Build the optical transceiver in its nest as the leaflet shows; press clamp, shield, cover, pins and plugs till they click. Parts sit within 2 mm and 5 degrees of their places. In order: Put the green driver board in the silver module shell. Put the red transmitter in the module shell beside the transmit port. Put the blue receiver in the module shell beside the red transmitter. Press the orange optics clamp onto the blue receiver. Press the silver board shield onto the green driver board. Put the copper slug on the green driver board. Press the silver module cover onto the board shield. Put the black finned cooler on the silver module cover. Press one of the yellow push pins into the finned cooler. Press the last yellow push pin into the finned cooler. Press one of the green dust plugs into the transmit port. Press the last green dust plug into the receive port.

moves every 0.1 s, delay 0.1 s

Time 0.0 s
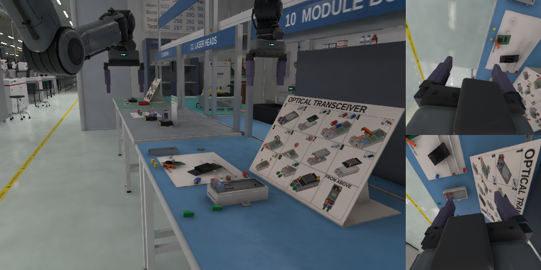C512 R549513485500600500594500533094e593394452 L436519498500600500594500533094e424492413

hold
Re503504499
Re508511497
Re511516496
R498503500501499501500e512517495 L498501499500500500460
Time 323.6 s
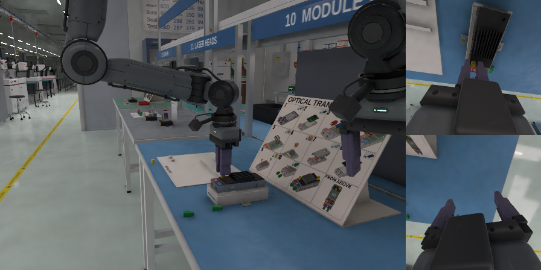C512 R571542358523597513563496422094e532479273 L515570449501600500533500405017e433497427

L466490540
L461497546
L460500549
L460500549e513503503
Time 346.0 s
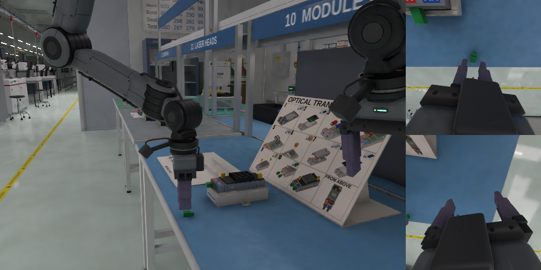C512 R571542358523597513563496422094e532479273 L490582419500600500515500401029e414487448

hold
hold
L499503500
L499507500e504501503
L499511501500499501500e506502502
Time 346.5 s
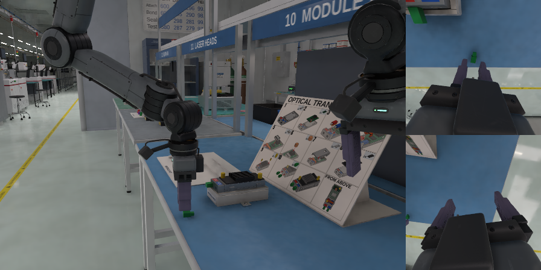C512 R571542357523597513563496422094e532479273 L490583419500600500515500401029e415487449

L500513501
L500510499
L499506500
L500503501
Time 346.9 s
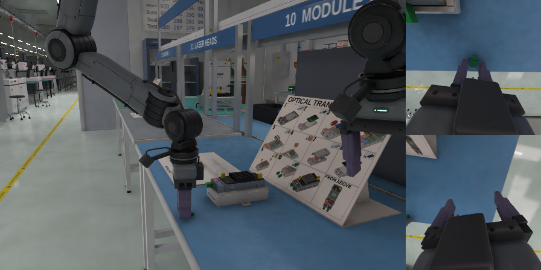C512 R571542357523597513563496422094e532479273 L489587419499600500515500401029e417488449

hold
hold
L500500500500500500471
hold
hold
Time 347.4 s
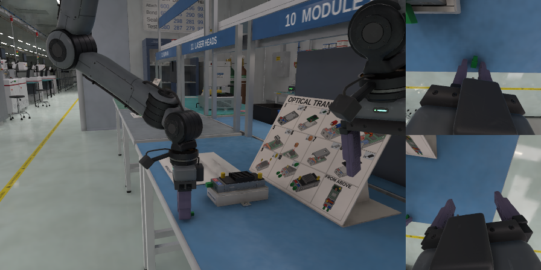C512 R571542358523597513563496422094e532479273 L490588419500600500515500401029e417488449

hold
hold
hold
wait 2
L500494500
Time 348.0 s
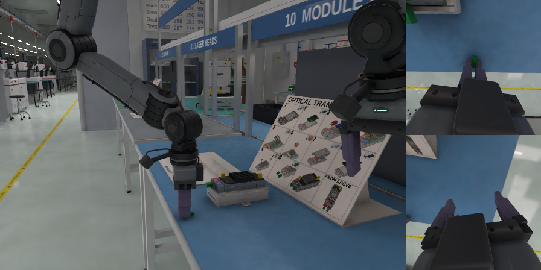C512 R571542358523597513563496422094e532479273 L490588419500600500515500401012e417488449

L500487500500499500500
L502478503500497500500
L507472508500495500500
L516478520500492500500
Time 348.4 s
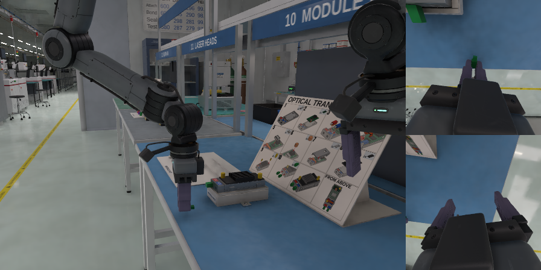C512 R571542358523597513563496422094e532479273 L490580420500600500519500402012e413487446

L524488530500491500500
L524496530500492501500
L519499525500493501500
L513500517500496500500
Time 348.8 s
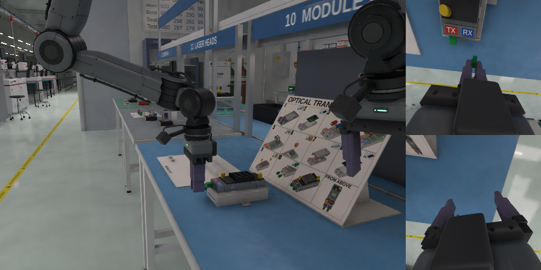C512 R571542358523597513563496422094e532479273 L500576432499600499531500405012e418492435

L508501510
L504504505
L501506502500499500500
L500506500
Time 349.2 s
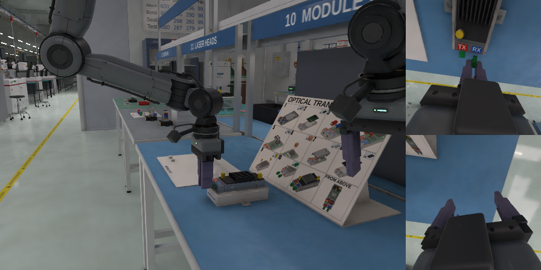C512 R571542358523597513563496422094e532479273 L502577436499600499533500406012e420493435

L500504499
L500502500
L500502500
hold
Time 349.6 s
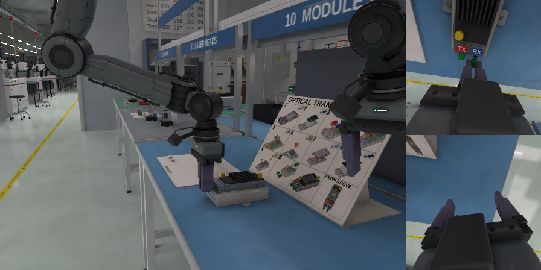C512 R571542358523597513563496422094e532479273 L503578436500600499534499406012e421493436

hold
hold
hold
L501500501501501500500
L503499501
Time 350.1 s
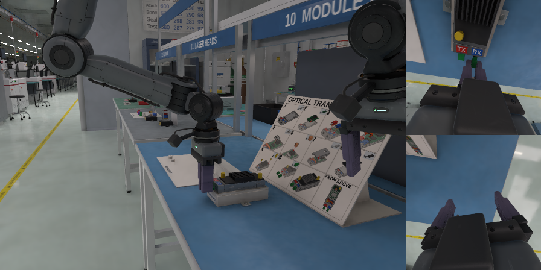C512 R571542358523597513563496422094e532479273 L503579436499600499533500406012e421493436

L504499502
L505500501
L504500502
L506499502
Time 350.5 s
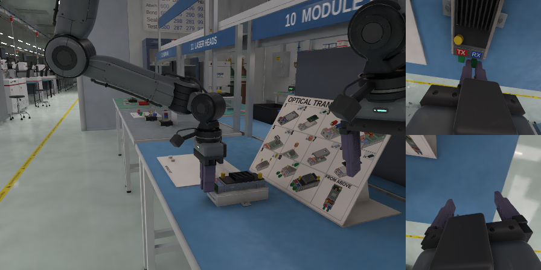C512 R571542357523597513563496422094e532479273 L504579437499600500533500405012e422493437

L507500502500500499500
L508500502
L509500503501500498500
L510500503
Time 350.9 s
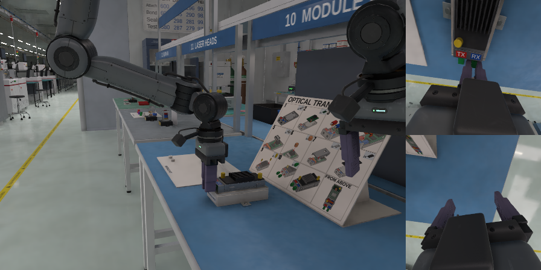C512 R570542357523597513563496423094e532479273 L505579437499600500532501405012e423494436

L511499504500499497500
L509499503
hold
L509499503501500498500
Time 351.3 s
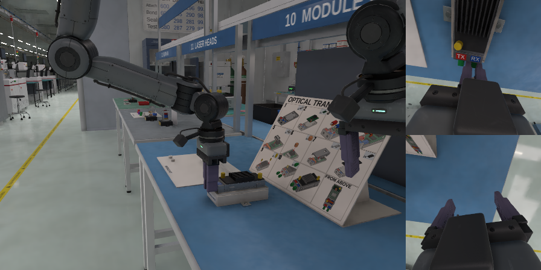C512 R570542357523597513563496422094e532479273 L506579437500600500533500405012e424494436

hold
hold
L504499501500500499500
L501500500500500500510
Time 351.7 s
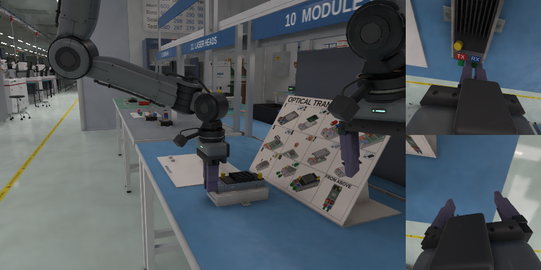C512 R570542357523597513563496422094e532479273 L506579437500600500532501405012e424494437

L500500500500500500505
hold
hold
hold
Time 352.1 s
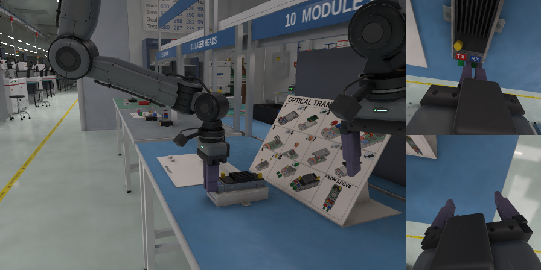C512 R571542358523597513563496422094e532479273 L506579437499600500532501405022e424494436

hold
hold
hold
L499494500
L498488499
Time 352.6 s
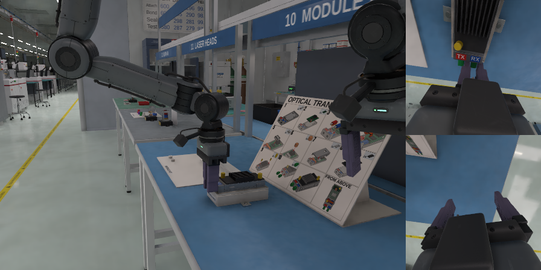C512 R571542358523597513563496422094e532479273 L506578437499600500532501405017e423494436

L495479497
L490471496
L483468494500500500500
L479470493500500500540
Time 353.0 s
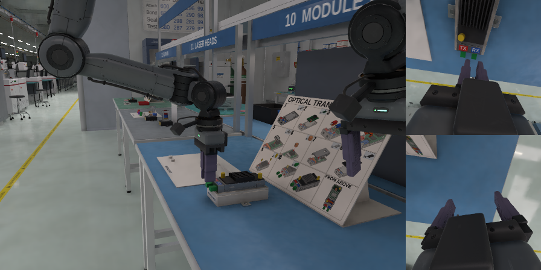C512 R571542358523597513563496422094e532479273 L503568436500600500532500405017e418492425

L480475494500500500540
L485480495500500500540
L490487497500500500540
L494493498500500500539
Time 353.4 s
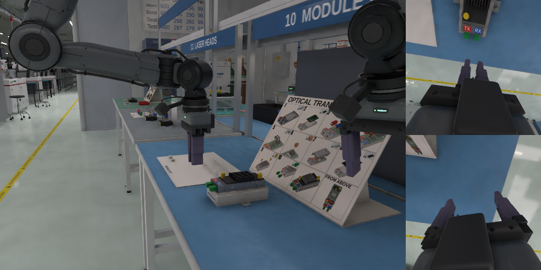C512 R571542358523597513563496422094e532479273 L495557434501600500533500405028e412489415

L498496500
hold
L500500499
hold
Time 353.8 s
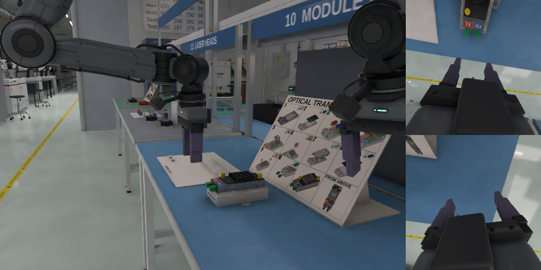C512 R571542357523597513563496422094e532479273 L494556433501600500532500405058e411488414

hold
hold
hold
hold
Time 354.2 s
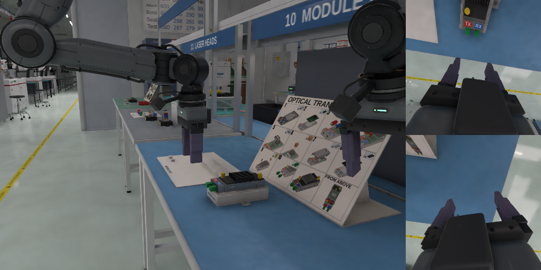C512 R571542358523597513563496422094e532479273 L494556433500600500533500405060e411488414

hold
hold
hold
hold
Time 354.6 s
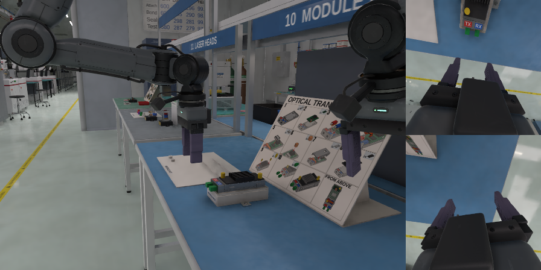C512 R571542358523597513563496422094e532479273 L494556433500600500533500405060e411488414

hold
hold
hold
hold
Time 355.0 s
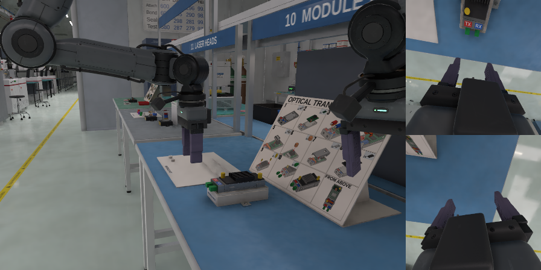C512 R571542358523597513563496422094e532479273 L494556433500600500533500405060e411488414

done
